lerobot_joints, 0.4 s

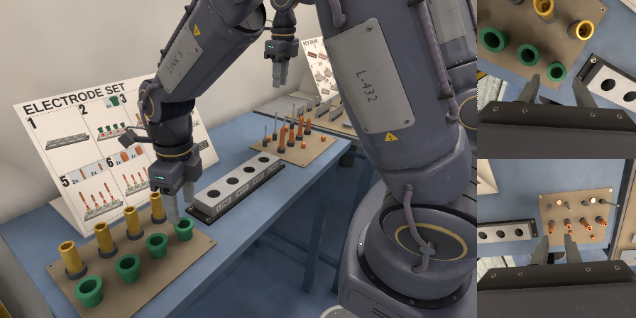R joints -17 32 -6 76 -17 77 16, 523 -169 217, -1 0 -100, 0 -100 0, 26. L joints 8 25 -2 104 -25 51 28, 442 303 80, -1 0 -100, 39 -92 0, 56. Torso joints 528. Base. Camera 73 574 448, 55 -67 -50, -77 -64 0
{"right_j1.pos": -16.6, "right_j2.pos": 31.5, "right_j3.pos": -5.8, "right_j4.pos": 76.1, "right_j5.pos": -16.9, "right_j6.pos": 77.4, "right_j7.pos": 15.8, "right_grip.pos": 24, "left_j1.pos": 8.3, "left_j2.pos": 25.1, "left_j3.pos": -2.2, "left_j4.pos": 103.6, "left_j5.pos": -24.8, "left_j6.pos": 50.6, "left_j7.pos": 28.5, "left_grip.pos": 51, "t1.pos": 527.9, "forward.pos": 0.0, "left.pos": 0.0, "turn_left.pos": 0.0}

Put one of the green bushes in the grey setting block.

{"right_j1.pos": -10.2, "right_j2.pos": 37.3, "right_j3.pos": -7.0, "right_j4.pos": 76.6, "right_j5.pos": -17.0, "right_j6.pos": 68.9, "right_j7.pos": 10.9, "right_grip.pos": 24, "left_j1.pos": 8.5, "left_j2.pos": 26.1, "left_j3.pos": -2.6, "left_j4.pos": 104.3, "left_j5.pos": -25.2, "left_j6.pos": 48.5, "left_j7.pos": 28.8, "left_grip.pos": 51, "t1.pos": 528.0, "forward.pos": 0.0, "left.pos": 0.1, "turn_left.pos": 0.0}
